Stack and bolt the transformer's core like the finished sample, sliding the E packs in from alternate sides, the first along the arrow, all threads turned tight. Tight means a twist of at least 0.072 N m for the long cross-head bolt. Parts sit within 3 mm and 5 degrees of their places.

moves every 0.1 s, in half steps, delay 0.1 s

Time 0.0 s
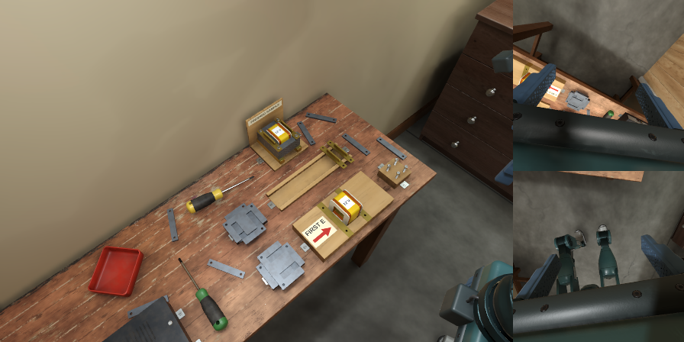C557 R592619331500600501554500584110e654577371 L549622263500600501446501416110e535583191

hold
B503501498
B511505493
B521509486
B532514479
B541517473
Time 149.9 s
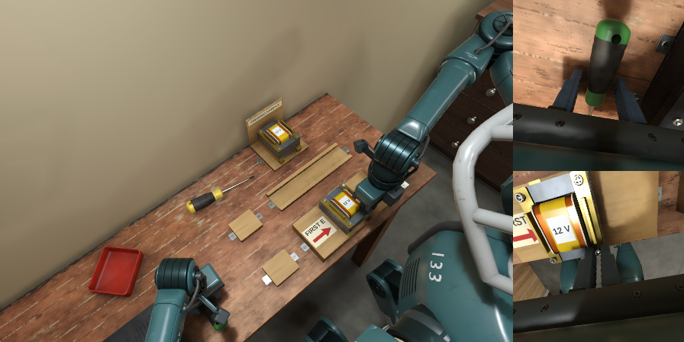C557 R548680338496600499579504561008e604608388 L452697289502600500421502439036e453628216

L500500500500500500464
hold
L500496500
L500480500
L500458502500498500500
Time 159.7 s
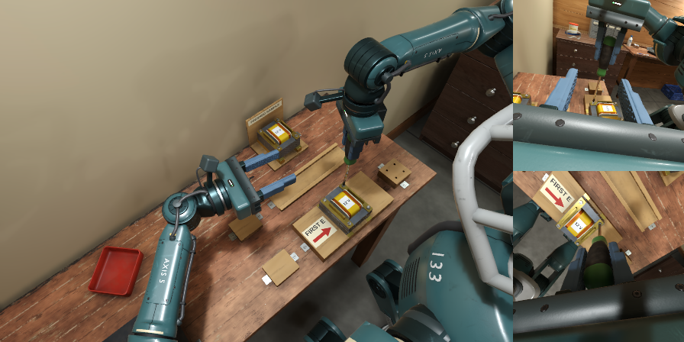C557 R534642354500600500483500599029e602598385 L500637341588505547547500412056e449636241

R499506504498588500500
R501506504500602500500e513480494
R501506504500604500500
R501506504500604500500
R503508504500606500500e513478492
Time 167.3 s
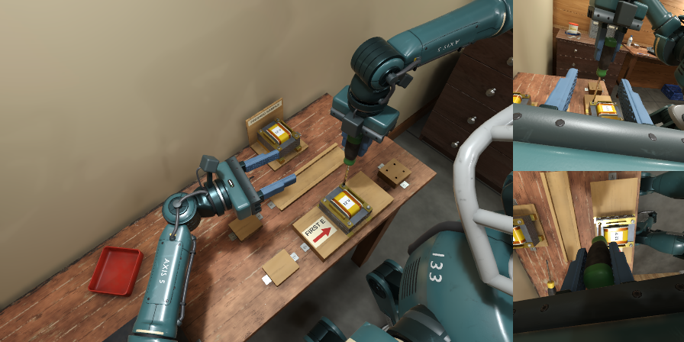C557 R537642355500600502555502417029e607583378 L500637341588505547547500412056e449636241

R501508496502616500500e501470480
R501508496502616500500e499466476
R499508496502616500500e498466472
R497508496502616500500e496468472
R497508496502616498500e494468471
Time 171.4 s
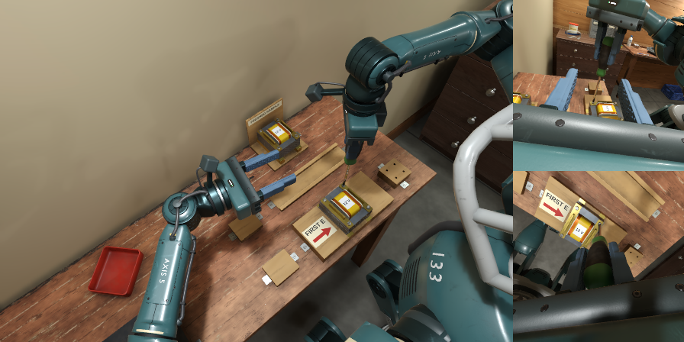C557 R535642354499600500528500596029e602599385 L500637341588505547547500412056e449636241

R503504506498616500500
R503504504500616500500e513474492
R504504501500616500500
R504504501500616500500
R504504501500616500500e513472488
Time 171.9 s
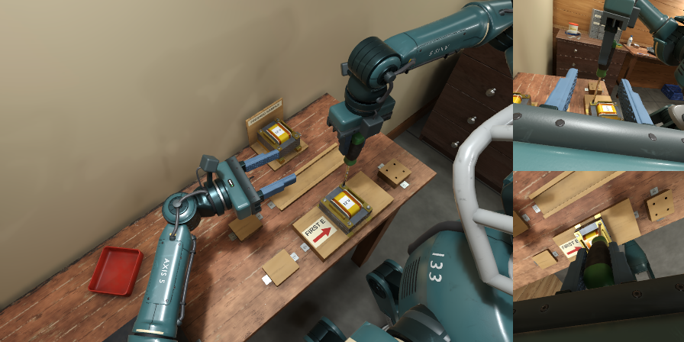C557 R536643355499600501598501520029e605593383 L500637341588505547547500412056e449636241

R504506499500616500500
R504506497502616500500
R504506497502616500500e508470485
R504506497500616500500
R504506497500616500500
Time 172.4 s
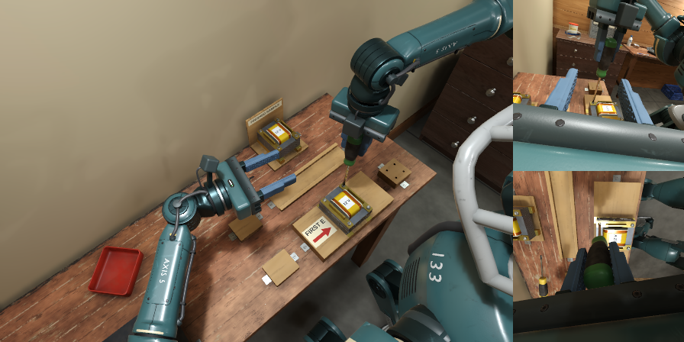C557 R537643355500600502564502423029e607585379 L500637341588505547547500412056e449636241

R501506496502616500500e501466480
R499506494502616500500
R499506494502616500500
R497506496502616500500e498466472
R497506496500616500500
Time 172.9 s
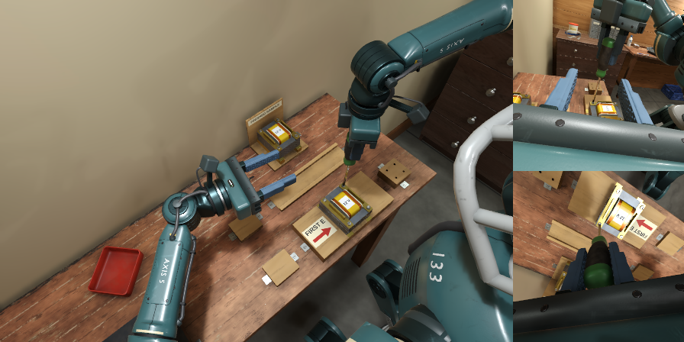C557 R537643354501600502462502407029e607576373 L500637341588505547547500412056e449636241

R496506499500616500500
R496506499500616498500e491464465
R496506499502608498500
R498498498502568500500
R500492500500518500500
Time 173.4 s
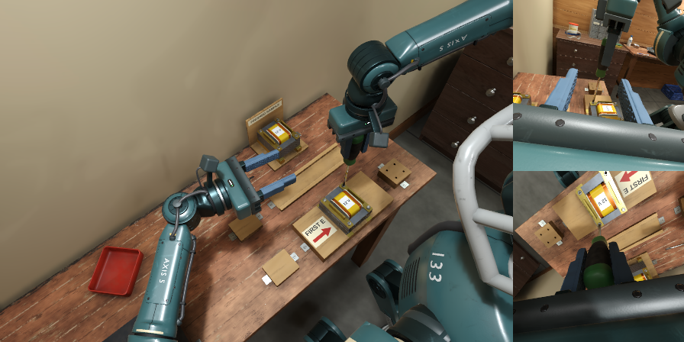C557 R536643353501600501401502483029e606568365 L500637341588505547547500412056e449636241

R502490502500458500500
R504494501500410500500
R504500503500390500500
R504500503498388500500e504530530
R503498504498386500500
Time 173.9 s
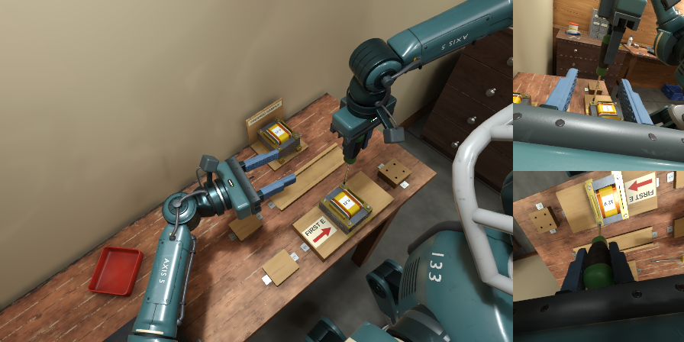C557 R537641353501600502431502428029e607575372 L500637341588505547547500412056e449636241

R503500506500386500500
R501500506500388500500e503532524
R499500506498388500500
R499498504498386502500e501530520
R499500504500386502500
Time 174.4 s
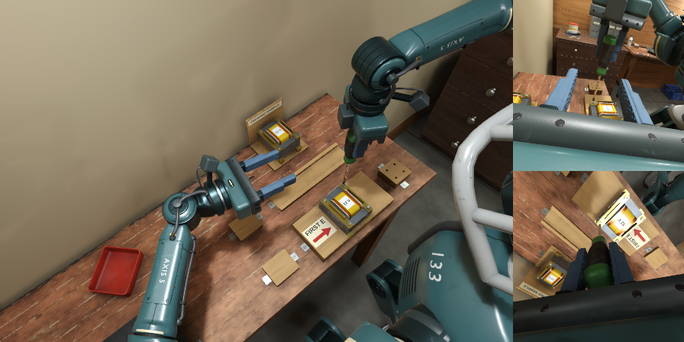C557 R537641355500600502531502405029e608584378 L500637341588505547547500412056e449636241

R497500504500386500500
R495500505500386500500e494528515
R494500503500388500500
R496500499500388500500
R494500499498386500500e491526511
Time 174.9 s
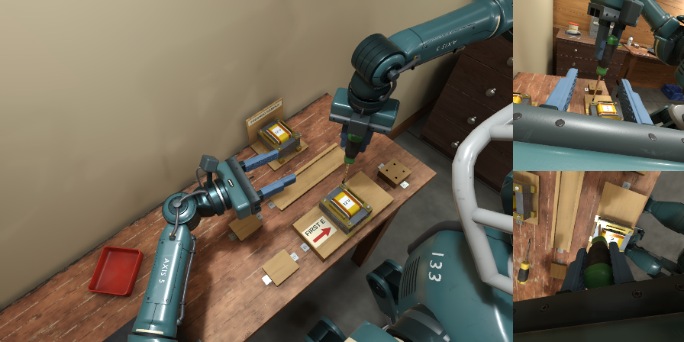C557 R536641356498600502598502482029e606592383 L500637341588505547547500412056e449636241

R494500499498386500500
R496498497500386500500
R497500496500386500500e489522508
R497500496500386502500
R497500496500386502500
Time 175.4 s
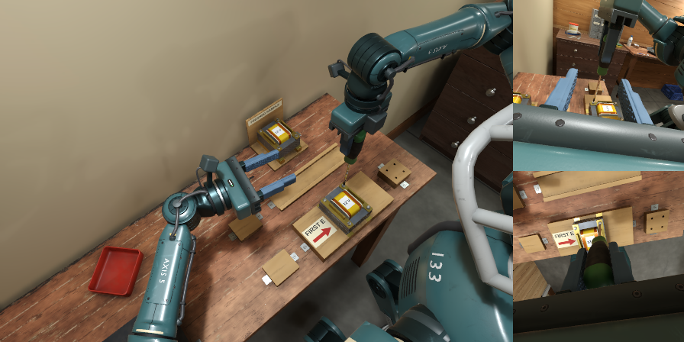C557 R535641355499600500561501579029e603599385 L500637341588505547547500412056e449636241

R499500494500386500500e486518504
R499500494500396500500
R499508496500436500500
R500514498500476500500
R500510500
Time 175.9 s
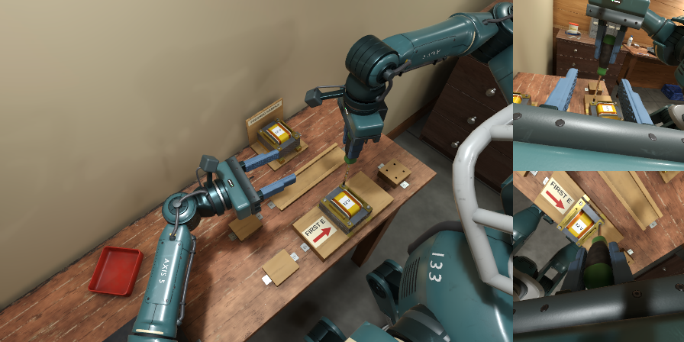C557 R534643354500600499483501599029e601604386 L500637341588505547547500412056e449636241

R500504500
hold
R500504500
R500504500500510500500
R500504502500550500500
R499506504500592500500e510484497
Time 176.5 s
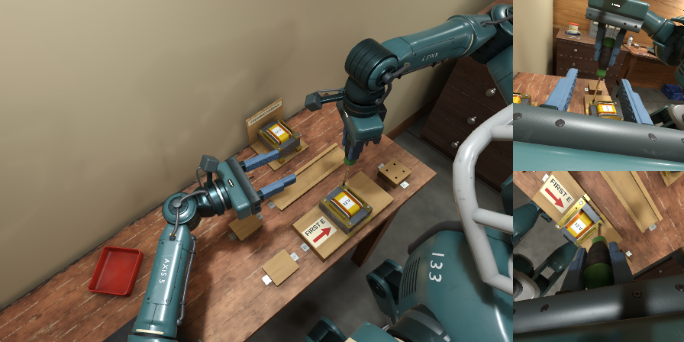C557 R534643354500600500490500599029e601603386 L500637341588505547547500412056e449636241

R499506506500610500500
R501506506498616500500
R503506506498616500500e515476494
R503506504500616500500
R504506501500616500500
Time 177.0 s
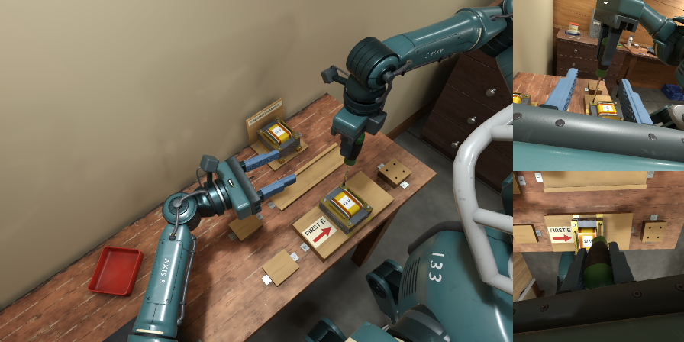C557 R535643355499600500580501560029e604597384 L500637341588505547547500412056e449636241

R504506501500616500500
R504506501500616502500e513474490
R504506499500616502500
R504506499500618500500
R504506497500618500500e508470485
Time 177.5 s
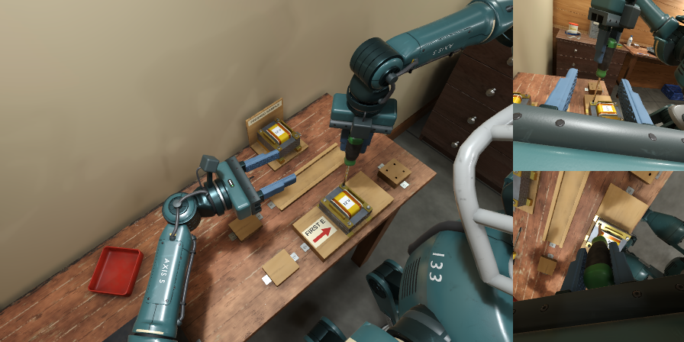C557 R536643355499600502590501457029e606590382 L500637341588505547547500412056e449636241

R503506496502616500500
R501508496502616500500
R501508496500616500500e504470481
R499508496500616500500e503466477
R499508496502616500500e499468478
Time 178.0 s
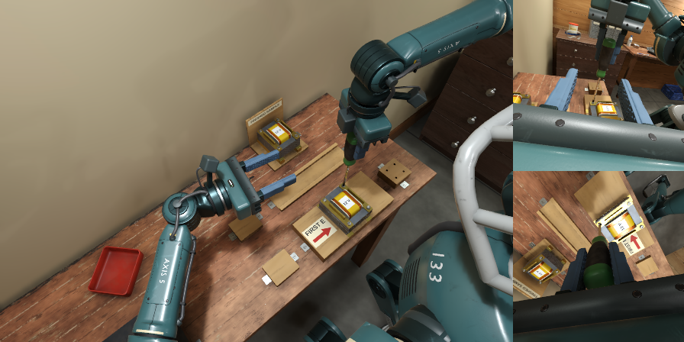C557 R537643354501600502505502400029e607581376 L500637341588505547547500412056e449636241

R497508496502616500500e497470478
R497508496502616500500e497468474
R496508497502616500500e494466471
R496508499500618500500e494468471
R496508501500610500500e494470471
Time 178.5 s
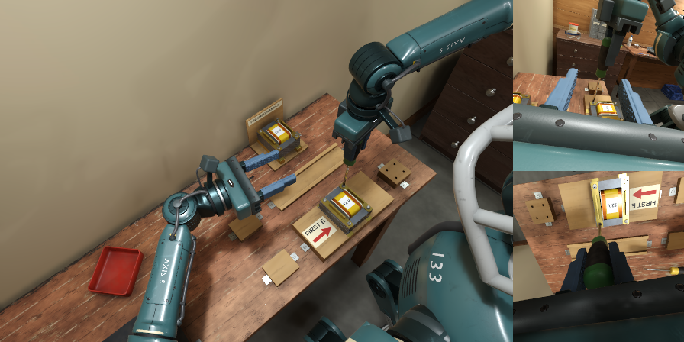C557 R536643353502600501414502449029e606572369 L500637341588505547547500412056e449636241

R496500501500568500500
R498494500500518500500
R502492502500458500500
R504494501500410500500
R504498503500390500500
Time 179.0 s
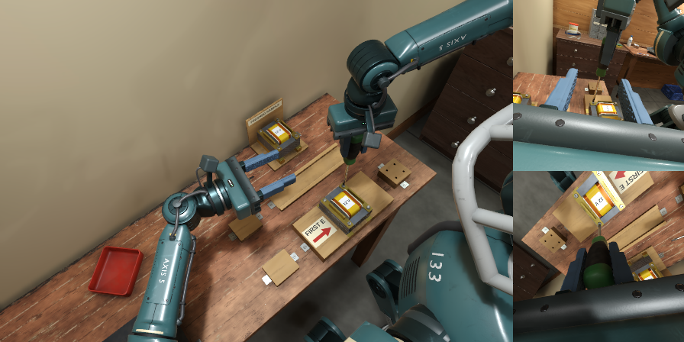C557 R536642353502600501407502463029e606573370 L500637341588505547547500412056e449636241

R504500503500388500500e506530527
R505500505498388500500
R503498506498386500500
R501500506500386502500e503530522
R499500504500386502500
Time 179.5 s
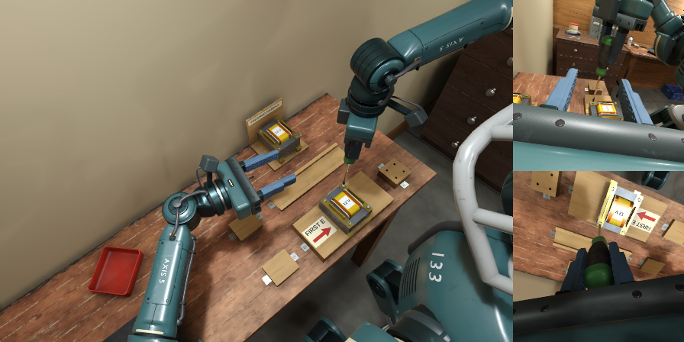C557 R537642354501600502488502401029e608582377 L500637341588505547547500412056e449636241

R499500504500388500500
R497500504500388500500e496528517
R497500504498386500500
R497498504498386500500
R494500503500386500500e493524511
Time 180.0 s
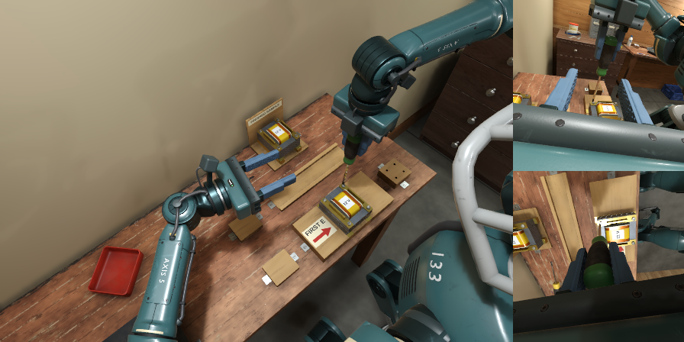C557 R536642355499600502582502443029e607591382 L500637341588505547547500412056e449636241

R494500501500386500500
R496500499500386500500
R496500499500386500500e491524509
R496500497500386500500
R495500495500386500500
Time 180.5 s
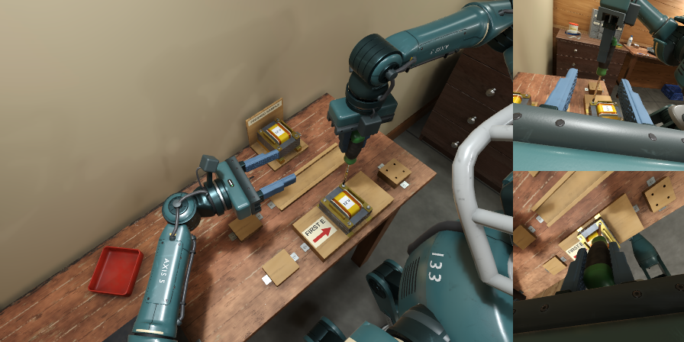C557 R535642355499600501589501546029e604597385 L500637341588505547547500412056e449636241

R496500497498386500500e489520506
R497500496498386500500
R499498494500388502500
R499500494500394502500
R499508496500434500500e492512503
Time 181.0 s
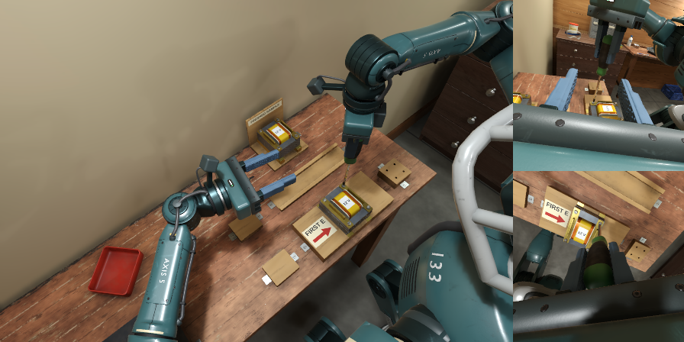C557 R534642354499600499502501600029e600604386 L500637341588505547547500412056e449636241

R500516498500478500500
hold
R500506500
hold
hold
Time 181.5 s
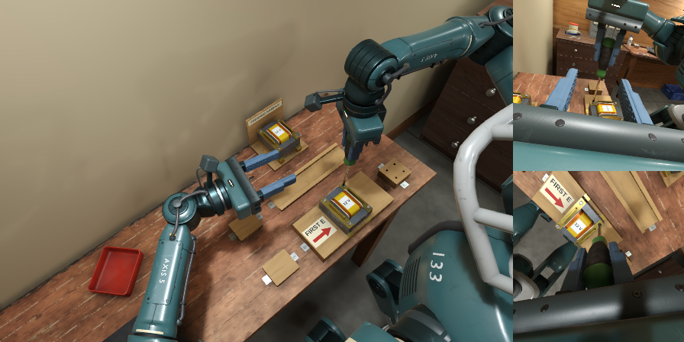C557 R534643354500600499483501598029e600604386 L500637341588505547547500412056e449636241

R498506502500548500500
R499506504500596500500
R501506506500614500500e516480496
R501506506498616500500
R503506506498616500500
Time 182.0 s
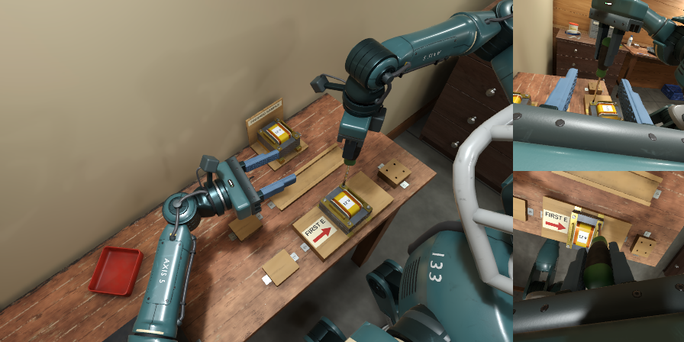C557 R535643355499600500557501582029e602601386 L500637341588505547547500412056e449636241

R503506504500616500500e513476494
R504506501500616500500
R504506501500616502500
R504506501500616502500e513476492
R504506499500616500500
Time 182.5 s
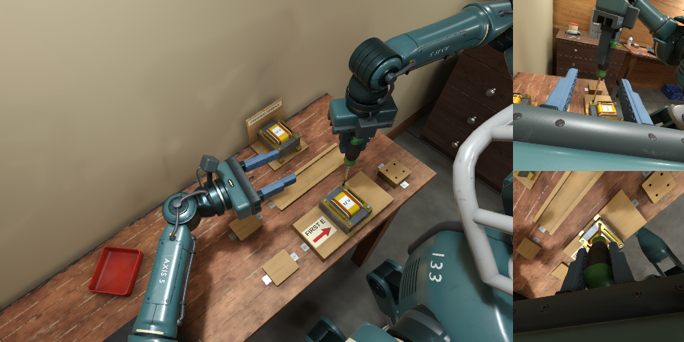C557 R536643356499600501599501489029e605594384 L500637341588505547547500412056e449636241

R504506497500618500500
R504506497500618502500e508472487
R502506498500616502500
R501506496500616500500
R499506496502616500500e502468482
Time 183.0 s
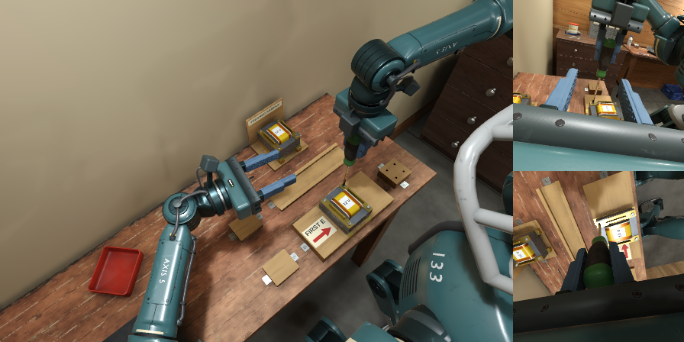C557 R537643355501600502536502407029e607587380 L500637341588505547547500412056e449636241

R499508494502616502500
R497508496502616502500
R497508496500616500500e499468476
R496508497500616500500e498464472
R496508497502616500500
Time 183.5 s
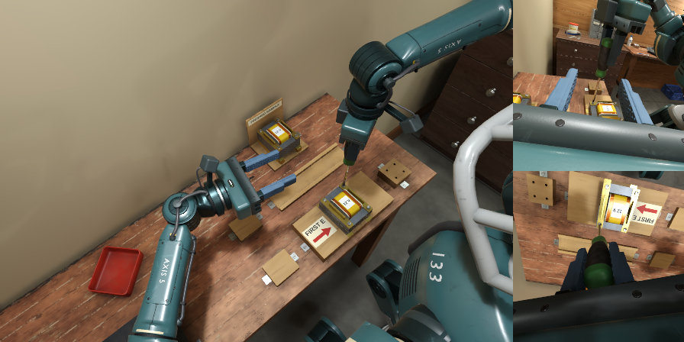C557 R537643353502600501435502424029e607578374 L500637341588505547547500412056e449636241

R494508499502616500500
R494506499502608500500
R496500501500570500500
R500492502500518500500
R502492502500458502500
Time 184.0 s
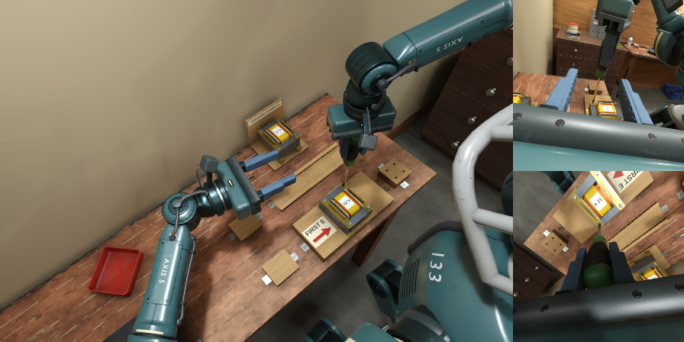C557 R536642353502600500401502485029e606572369 L500637341588505547547500412056e449636241

R504494501500410502500e505520520
R504498503500390500500
R504500503500388500500
R504500503498388500500e503530524
R503500506498386500500
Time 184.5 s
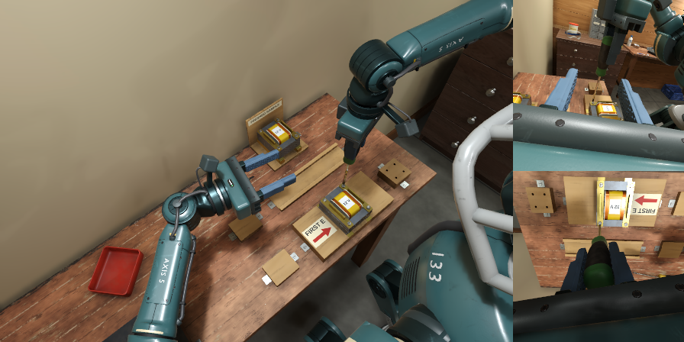C557 R537642354501600502457502410029e607580375 L500637341588505547547500412056e449636241

R501500506500386500500
R499500506500388500500
R499500504500388502500e500526516
R497500504498386502500
R497498504500386500500
